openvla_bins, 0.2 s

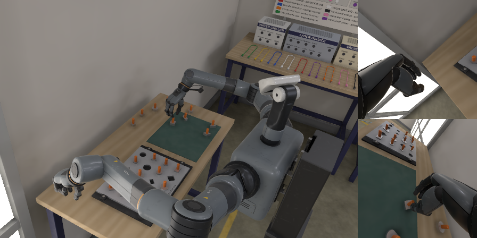R -24 -28 1709, -10 81 58, -77 31 -56, 22, tips 17 27 124, 25 66 124, 6 66 125, -13 40 66. L -357 248 1068, -11 81 58, 82 40 -41, 23, tips 17 -27 124, 25 -66 125, 6 -66 124, -13 -40 66. Base. Camera 1043, 10 -81 -58

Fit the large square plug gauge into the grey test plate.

126 135 135 130 128 128 52 128 130 128 128 127 128 128 126 128 128 128 128 128 128 128 128 128 128 60 128 128 128 128 128 128 128 128 128 128 128 128 128 128 128
